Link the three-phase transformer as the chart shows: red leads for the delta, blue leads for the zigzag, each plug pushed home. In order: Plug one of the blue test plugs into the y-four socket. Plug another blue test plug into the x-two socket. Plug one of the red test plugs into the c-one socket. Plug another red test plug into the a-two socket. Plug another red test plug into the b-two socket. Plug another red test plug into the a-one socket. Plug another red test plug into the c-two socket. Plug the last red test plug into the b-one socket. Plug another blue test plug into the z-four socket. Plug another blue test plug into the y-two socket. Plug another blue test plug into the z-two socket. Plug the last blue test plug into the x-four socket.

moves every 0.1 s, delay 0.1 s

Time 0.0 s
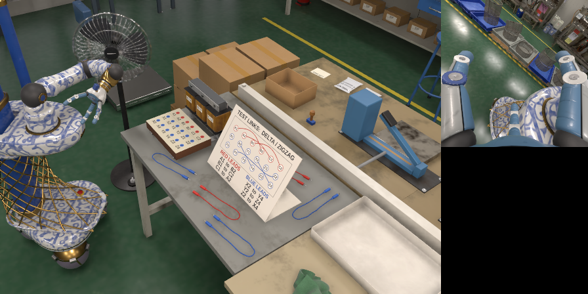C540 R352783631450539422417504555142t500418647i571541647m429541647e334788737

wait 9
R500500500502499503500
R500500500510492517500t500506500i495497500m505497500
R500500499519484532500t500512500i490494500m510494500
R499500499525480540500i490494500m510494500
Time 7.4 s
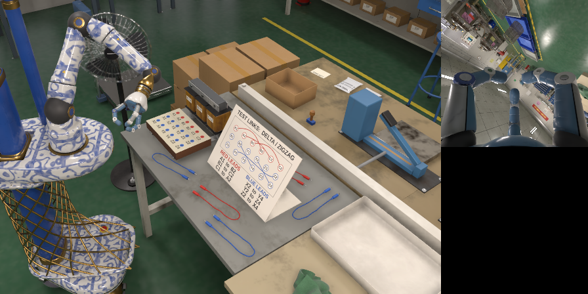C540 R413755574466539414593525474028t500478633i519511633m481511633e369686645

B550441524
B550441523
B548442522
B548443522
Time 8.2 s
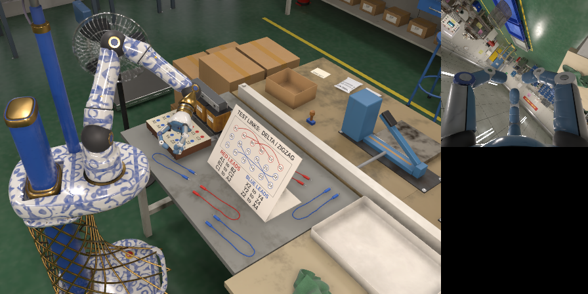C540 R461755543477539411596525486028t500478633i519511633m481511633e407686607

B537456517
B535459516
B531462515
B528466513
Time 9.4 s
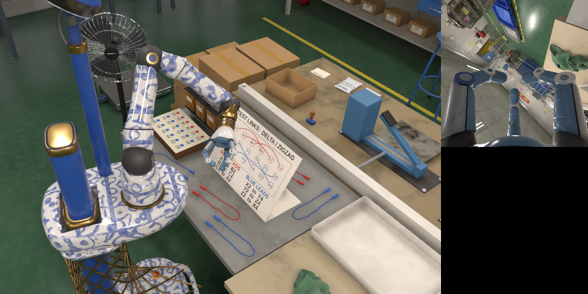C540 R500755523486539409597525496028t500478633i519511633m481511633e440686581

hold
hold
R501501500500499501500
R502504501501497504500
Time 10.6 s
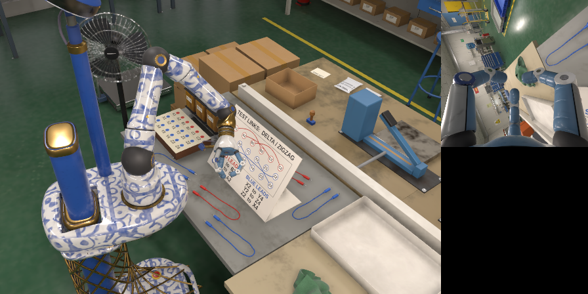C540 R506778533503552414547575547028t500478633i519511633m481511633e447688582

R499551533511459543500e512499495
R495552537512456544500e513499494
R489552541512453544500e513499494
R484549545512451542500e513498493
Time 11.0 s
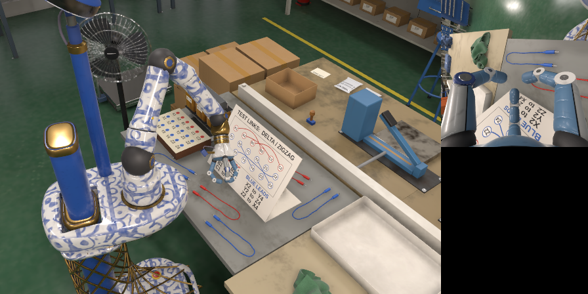C540 R505797546512567427473573563028t500478633i519511633m481511633e451689581

R478545549513449539500e512498492
R473541551514448536500e512497491
R470535552514449533500e512497491
R468528552514450529500e512498491
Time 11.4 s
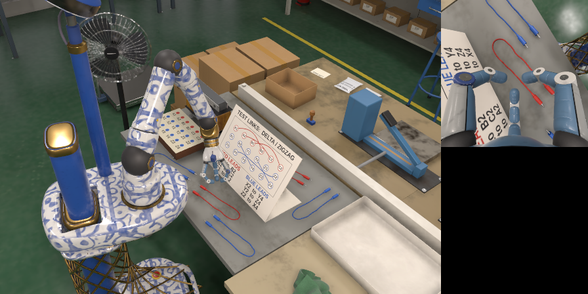C540 R495816567515586451408530525028t500478633i519511633m481511633e456689579

R466522550515451524500e511497490
R466516546515454520500e510497490
R467510542515459516500e509497491
R470506539514464513500e508497492
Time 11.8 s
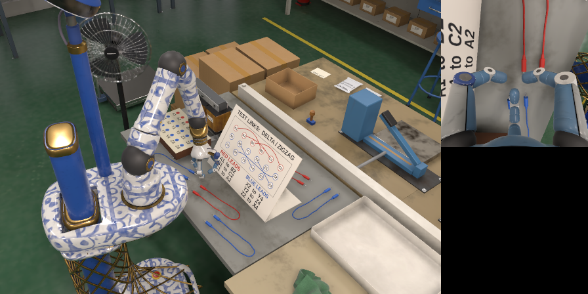C540 R481825588509597477408499462028t500478633i519511633m481511633e460689577

R474502532512469510500e508498493
R479500526511475507500e507499493
R484499519509481505500e505498494
R489499512506488503500
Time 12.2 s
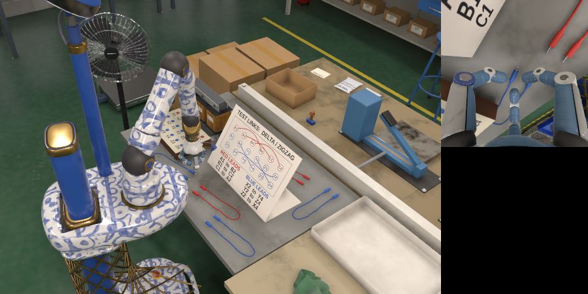C540 R470826602502600497434499425028t500478633i519511633m481511633e462688574

R495499506503494502500
hold
R500500500
hold
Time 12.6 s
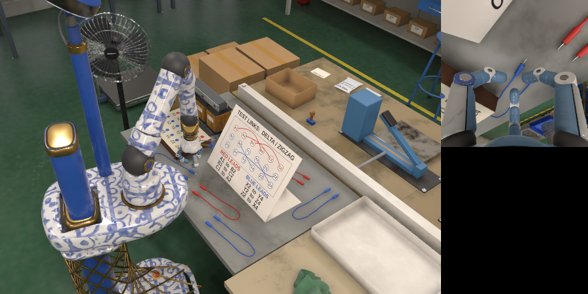C540 R469826604500600500438500421028t500478633i519511633m481511633e463688574

hold
R500501499
R500503499
R500507500
R501511500
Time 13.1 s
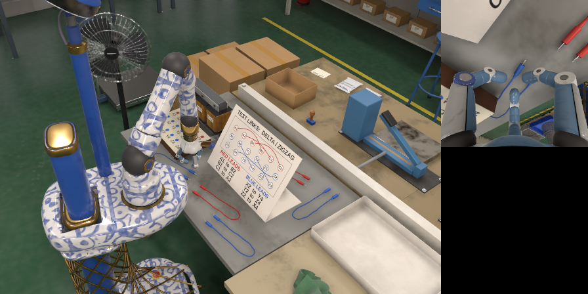C540 R468827604500600500438500422028t500478633i519511633m481511633e463688574

R501514500
R500515499
R500512500
R500508500
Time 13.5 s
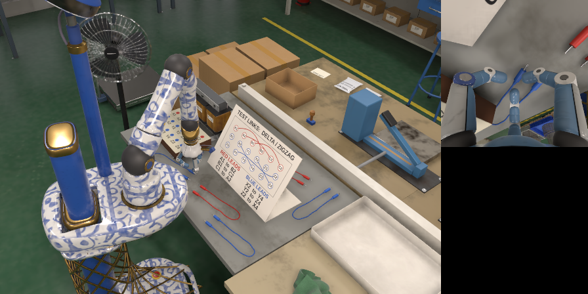C540 R469833604500600500438500422028t500478633i519511633m481511633e464692578

hold
hold
hold
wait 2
R500498499
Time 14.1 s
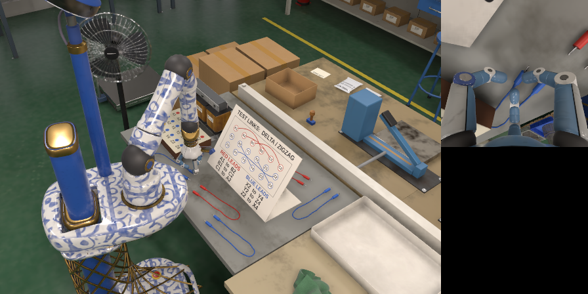C540 R469834604500600500438500422028t500478633i519511633m481511633e464694580

R500496498
R499495495
R499495492
R499496492
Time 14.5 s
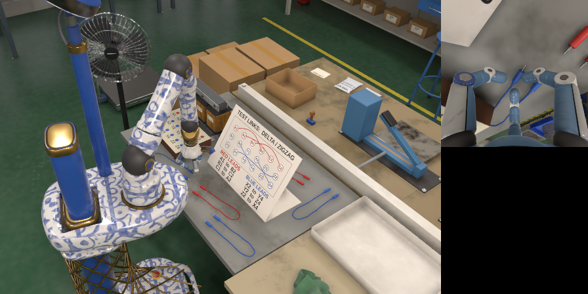C540 R468833602500600500438500422028t500478633i519511633m481511633e464692579

R500497493
hold
hold
R500500500
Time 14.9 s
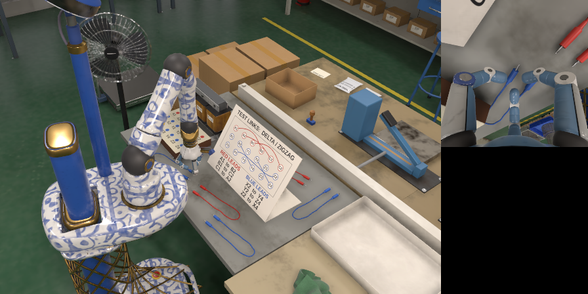C540 R468832600500600500438500422028t500478633i519511633m481511633e464691577

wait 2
R500503500
R499506500501499500500
R499509500
R499511500
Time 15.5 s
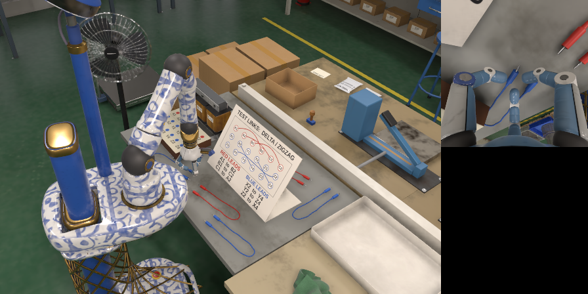C540 R468834600500600501438500421028t500478633i519511633m481511633e464692578

R500510501
R500507500
R500504499
hold
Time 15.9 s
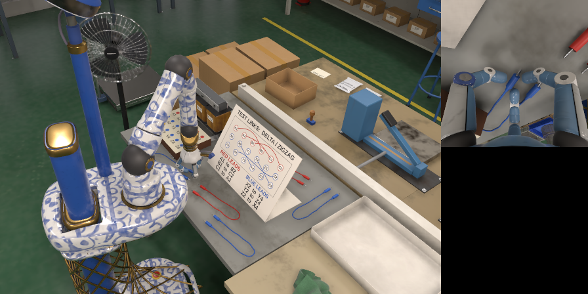C540 R468837600500600501438500421028t500478633i519511633m481511633e464695581

R500500500
Rt500503500i497498500m503498500
Rt500508500i495497500m505497500
Rt500510500
Rt500504500i495497500m505497500
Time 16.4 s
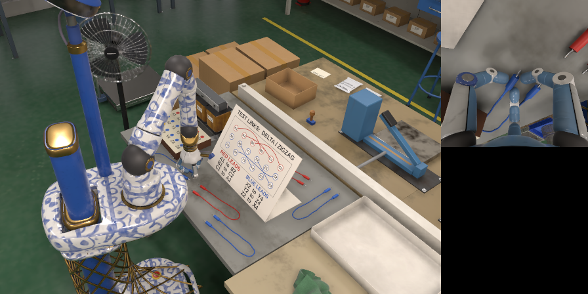C540 R468838600500600501438500421020t500482633i516509633m484509633e464695582

Rt500499499i498499499m502499499
Rt500500498i497498498m503498498
Rt500504497i495497496m505497496
Rt500505497i495496496m506497496
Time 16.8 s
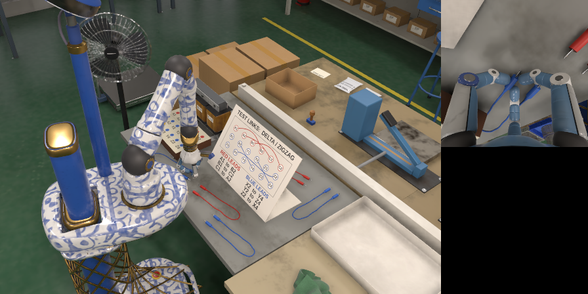C540 R468838600500600501438500421014t500484632i513508632m488507632e464695582

Ri495496497m505497497
Rt500505498m503497498
hold
Rt500504498i497496497m500497499
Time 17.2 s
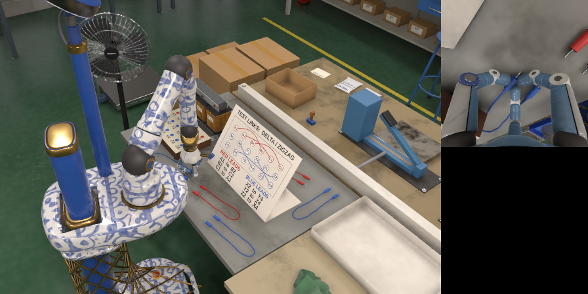C540 R468838600500600501438500421012t500485632i512508632m490507631e464695582

hold
hold
R500498500m500496499
R500496500t500503498i498496498m499497499
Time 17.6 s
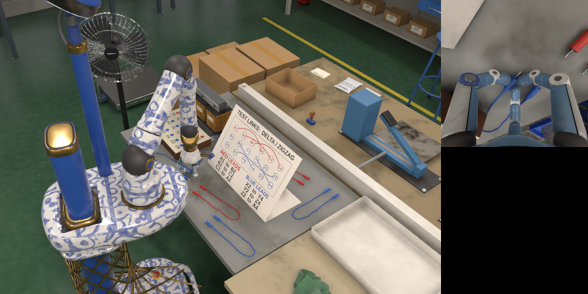C540 R468837600500600501438501421012t500485632i512508632m490507631e464695582

R500491500
R500485500i499496498
R498476501500501500500
R496470503500505500500
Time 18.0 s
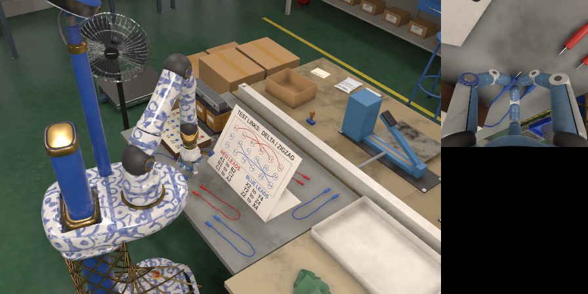C540 R468831600500600501438501421012t500484632i512508632m489507631e463690577

R490467507500513500500
R484469511499521500500t500505498i498496498m501497499
R476475517499530501500t500505497i497495497m502496498e472486494
R472481522500536501500e469491502
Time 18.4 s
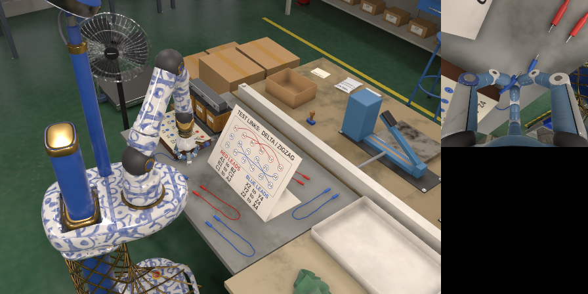C540 R463820604501600500422501437013t500485632i513507632m489507631e458683571

R472491522500536501500
R474498519500533501500
R481507514500525501500
R488511509500516500500
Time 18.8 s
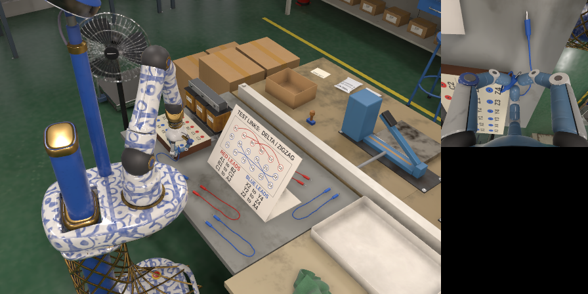C540 R452817612500600500402500481013t500484632i513507632m489507631e447682573

R494511505500508500500
R498509502t500504498i498496498m500496499
R500505500
hold
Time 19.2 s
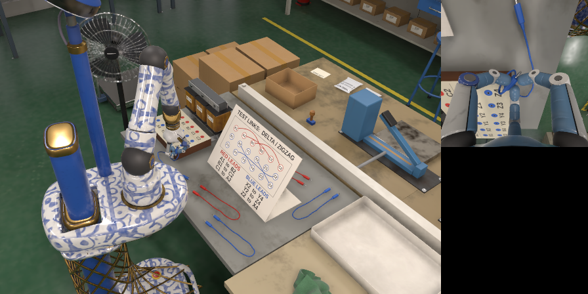C540 R450821614500600499400500492012t500485632i513507632m489507631e444685578

Rt500505497m501496498
hold
hold
Rt500505498i497496498
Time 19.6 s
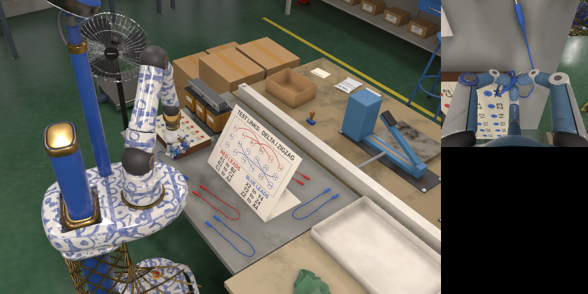C540 R450821614500600499400500492012t500485632i513507632m488506632e445685579

Rm502496498
R500501500
R500505499t500505497
R500509499
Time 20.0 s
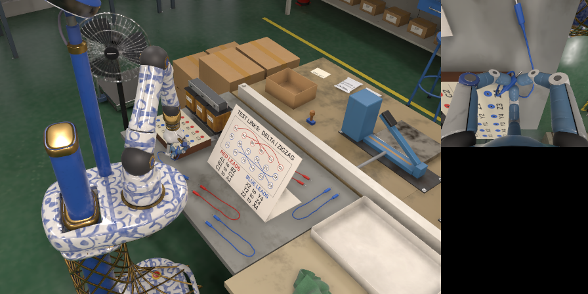C540 R450822614500600499400500491012t500485633i512506632m488506632e445685579

R500511499501500500500
R500511500
R500510500
R499509501500497500500m504497497
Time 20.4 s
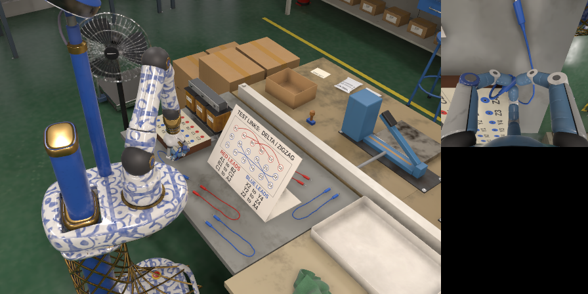C540 R450826613500600500400500492011t500486632i512504631m487505632e445688582

R499508502500491500500
R500507504500485500500
R500505506500481500500t500503498i497501498
R499503507500481500500
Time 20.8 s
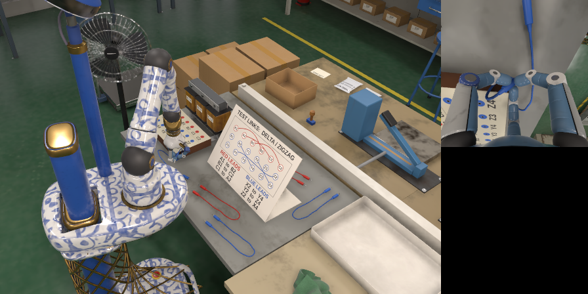C540 R450829614500600500403500477010t500485632i510503630m487505632e447690584

R499501507500486499500
R499499506500492499500
R498497503t500507496i499500500m506498497
R499495499
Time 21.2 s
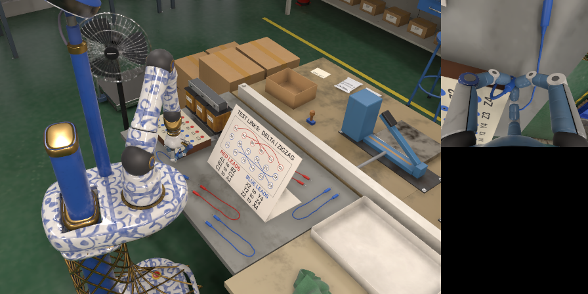C540 R450830615500600500408500461009t500484633i509505629m489506631e448691585

R499488497
R499480497
R499471499t500503498i499499500m503498499
R499466505501502500500
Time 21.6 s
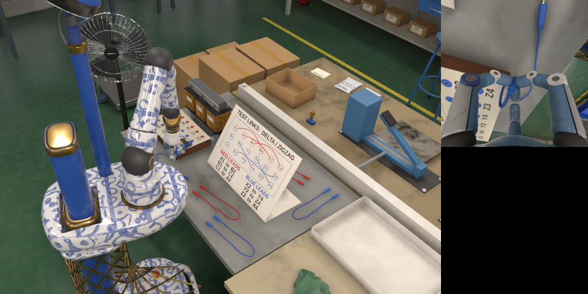C540 R449824615500600501408501461008t500486632i509506630m490507631e448688581

R497467515503505499500t500504498i498498499m503497498e489484481
R494472528505508498500i497498499m504496497e484490490
R491481542507511498500e482499503
R490491549509513497500t500503499i499499500m503497498
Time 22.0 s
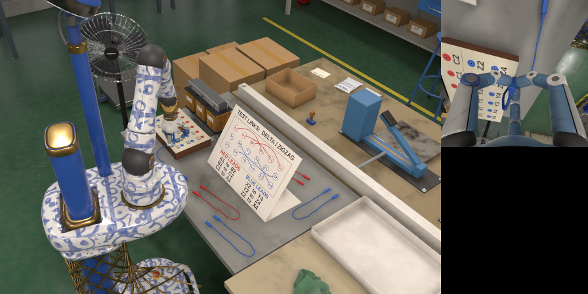C540 R448811623503600506405504469008t500487632i509505631m490507632e444681573

R489500553510514497500i499499499
R490505551510514497500t500504498i498498498m503497497
R492510542509511498500i497498498m504496497
R494513529507508499500t500505497i496497497m505495496
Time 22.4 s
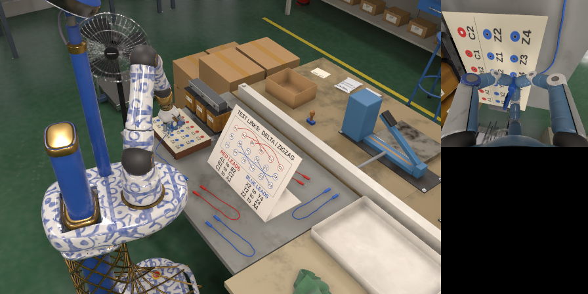C540 R444811644509598517401511489008t500487632i509505631m490507632e436685581

R497511517
R499508508502502500500
R500504502
Ri497498498m505496497
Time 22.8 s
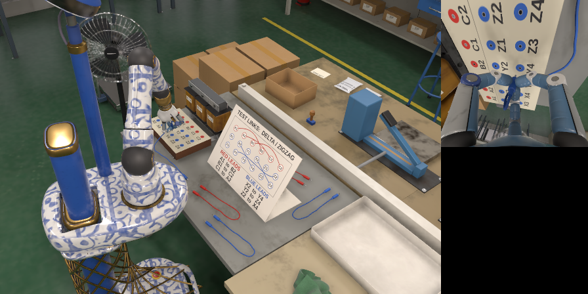C540 R443816651510597521401512495007t500487632i509505631m490507632e432690587

R500500499501500499500t500503498i498499499m503497498
hold
hold
Rt500504498
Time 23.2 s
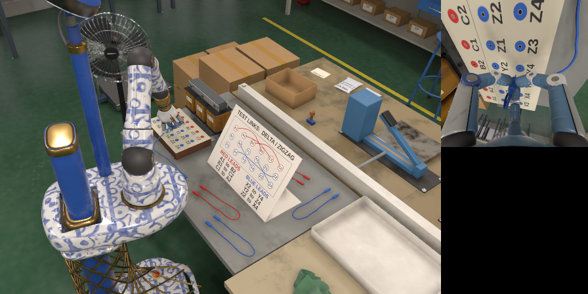C540 R443816651511597521401512496008t500487632i509506631m490507632e431690587

hold
hold
R500503499496500502500
R500506498491500503500
R501509498489500503500
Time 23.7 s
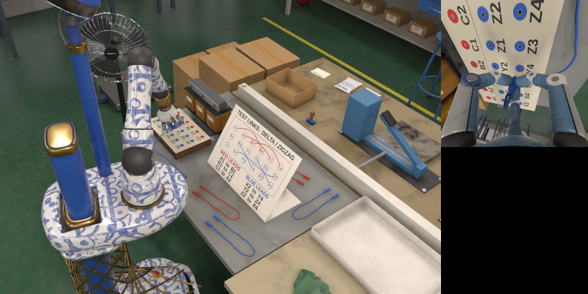C540 R443816650510598518401511495007t500487632i509506631m490507632e434692588

R501509498489500503500
R500508499492501504500
R500506499494500505500
R500505499496500505500
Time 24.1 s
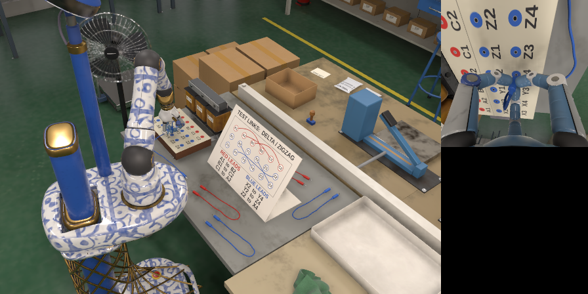C540 R443820649506600505400506495007t500487632i509506631m490507632e437696592

R499503499496500504500
R499502499497500503500i498498498m504496497
Rt500504498i497497498m505496497
Rt500505498i496497498
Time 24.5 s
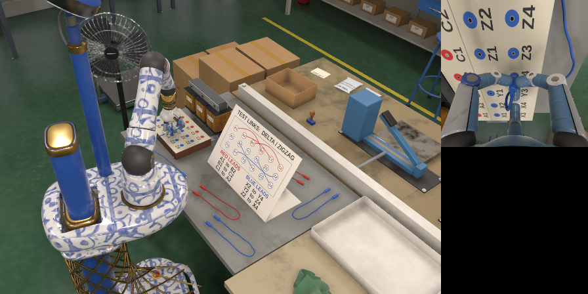C540 R442821649499600500400499494007t500487632i508506631m490507632e442698593

hold
hold
Rt500509495i491494493m511492492
R500503500t500514490i485490486m518488484
